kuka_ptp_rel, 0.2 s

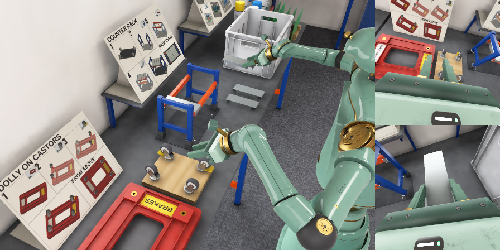R joints 34 64 -23 111 56 -69 -121, 590 -419 200, 81 -8 -58, -9 -100 1, 58. L joints 53 78 -32 126 -149 78 24, 536 376 306, 82 1 -58, 0 -100 -2, 26. Torso joints 305. Base. Camera 241 1099 1074, 31 -70 -64, -91 -41 1

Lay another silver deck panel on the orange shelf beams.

R: PTP_REL {A1 10.43, A2 -8.22, A3 -3.53, A4 -0.25, A5 3.00, A6 -12.95, A7 2.73}
R: GRIP(47.5)
L: PTP_REL {A1 0.06, A2 0.03, A3 0.03, A4 0.07, A5 0.02, A6 0.09, A7 -0.01}
